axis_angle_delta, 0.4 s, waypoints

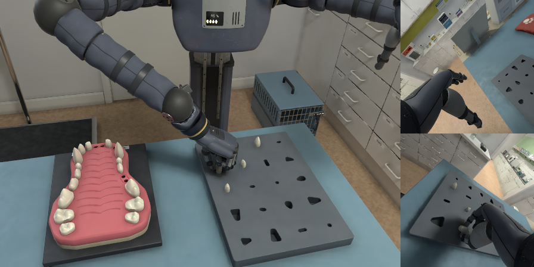R 473 -42 40, 0 0 -100, 6 100 0, 7, tips 15 31 124, 16 61 124, 6 43 72, -10 40 64, -21 39 58. L 546 274 324, 0 0 -100, -100 0 0, 96, tips 15 12 123, 21 -106 124, 4 -106 125, -13 -107 122, -28 -104 102. Base. Camera 1133 -159 682, -77 8 -63, 8 100 2

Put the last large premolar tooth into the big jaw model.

right position: -0.1 0.0 0.0; gripper: 0.1; thumb: -0.1 0.5 0.1; index: 0.0 -0.4 0.1; middle: 0.0 0.0 0.3; ring: 0.0 0.0 0.2; little: 0.0 0.0 0.2
left position: 0.0 0.0 0.0
base: 0.0 0.0 0.0
